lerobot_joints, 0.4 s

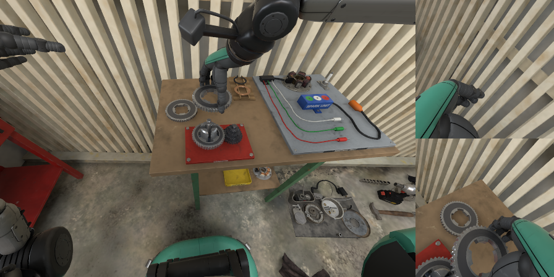R joints 132 50 -105 122 82 -67 62, 485 -78 961, -7 3 -100, 96 27 -6, 95, tips 15 7 127, 21 117 118, 4 117 118, -12 112 118, -28 108 99. L joints 35 16 13 141 18 -90 84, 535 260 1079, 75 -57 -34, -60 -80 2, 96, tips 15 12 123, 21 -106 124, 4 -106 125, -13 -107 122, -28 -104 102. Torso joints 166. Base. Camera 180 -12 1199, 59 -11 -80, -14 -99 3
{"right_j1.pos": 131.6, "right_j2.pos": 49.6, "right_j3.pos": -104.6, "right_j4.pos": 122.4, "right_j5.pos": 81.8, "right_j6.pos": -66.6, "right_j7.pos": 61.5, "right_grip.pos": 99, "right_thumb_x.pos": 15.0, "right_thumb_y.pos": 6.8, "right_thumb_z.pos": 127.1, "right_index_x.pos": 21.0, "right_index_y.pos": 116.8, "right_index_z.pos": 117.6, "right_middle_x.pos": 4.1, "right_middle_y.pos": 117.4, "right_middle_z.pos": 118.3, "right_ring_x.pos": -12.2, "right_ring_y.pos": 111.9, "right_ring_z.pos": 117.5, "right_little_x.pos": -28.4, "right_little_y.pos": 108.4, "right_little_z.pos": 98.9, "left_j1.pos": 34.7, "left_j2.pos": 15.9, "left_j3.pos": 12.7, "left_j4.pos": 141.2, "left_j5.pos": 18.3, "left_j6.pos": -90.4, "left_j7.pos": 83.8, "left_grip.pos": 100, "left_thumb_x.pos": 15.0, "left_thumb_y.pos": 12.0, "left_thumb_z.pos": 123.1, "left_index_x.pos": 21.1, "left_index_y.pos": -105.7, "left_index_z.pos": 124.2, "left_middle_x.pos": 4.0, "left_middle_y.pos": -106.2, "left_middle_z.pos": 125.3, "left_ring_x.pos": -12.6, "left_ring_y.pos": -106.9, "left_ring_z.pos": 121.5, "left_little_x.pos": -28.1, "left_little_y.pos": -104.4, "left_little_z.pos": 102.2, "t1.pos": 166.1, "forward.pos": 0.0, "left.pos": 0.0, "turn_left.pos": 0.0}

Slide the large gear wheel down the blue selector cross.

{"right_j1.pos": 132.9, "right_j2.pos": 48.7, "right_j3.pos": -103.4, "right_j4.pos": 133.2, "right_j5.pos": 78.2, "right_j6.pos": -72.0, "right_j7.pos": 78.8, "right_grip.pos": 84, "right_thumb_x.pos": 16.5, "right_thumb_y.pos": 50.7, "right_thumb_z.pos": 121.0, "right_index_x.pos": 20.1, "right_index_y.pos": 91.7, "right_index_z.pos": 124.6, "right_middle_x.pos": 4.2, "right_middle_y.pos": 105.3, "right_middle_z.pos": 120.5, "right_ring_x.pos": -12.3, "right_ring_y.pos": 109.4, "right_ring_z.pos": 118.3, "right_little_x.pos": -28.4, "right_little_y.pos": 108.3, "right_little_z.pos": 99.0, "left_j1.pos": 34.6, "left_j2.pos": 15.9, "left_j3.pos": 12.6, "left_j4.pos": 141.3, "left_j5.pos": 18.2, "left_j6.pos": -90.4, "left_j7.pos": 83.8, "left_grip.pos": 100, "left_thumb_x.pos": 15.0, "left_thumb_y.pos": 12.0, "left_thumb_z.pos": 123.1, "left_index_x.pos": 21.1, "left_index_y.pos": -105.6, "left_index_z.pos": 124.2, "left_middle_x.pos": 4.0, "left_middle_y.pos": -106.2, "left_middle_z.pos": 125.3, "left_ring_x.pos": -12.6, "left_ring_y.pos": -106.9, "left_ring_z.pos": 121.5, "left_little_x.pos": -28.1, "left_little_y.pos": -104.4, "left_little_z.pos": 102.2, "t1.pos": 166.3, "forward.pos": 0.0, "left.pos": 0.0, "turn_left.pos": 0.0}
